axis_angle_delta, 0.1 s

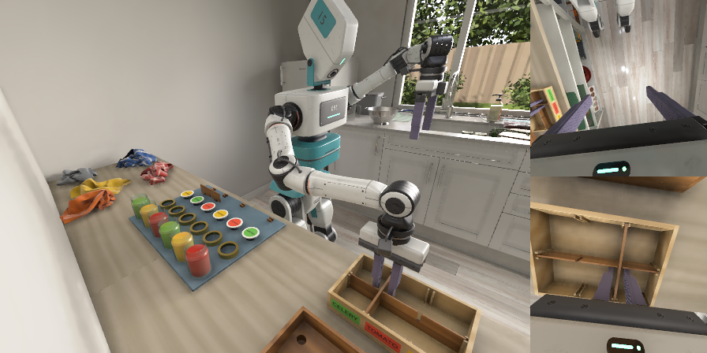R 566 -446 900, 0 1 -100, -100 2 0, 24. L 471 22 1181, 0 0 -100, 0 100 0, 128. Base. Camera 683 -926 1419, -66 62 -42, 70 71 -7

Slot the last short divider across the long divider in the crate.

right position: -0.8 0.0 2.3; rotation: -0.25 0.10 0.96 2.6
left position: 0.0 0.0 0.0
base: 0.0 0.0 0.0
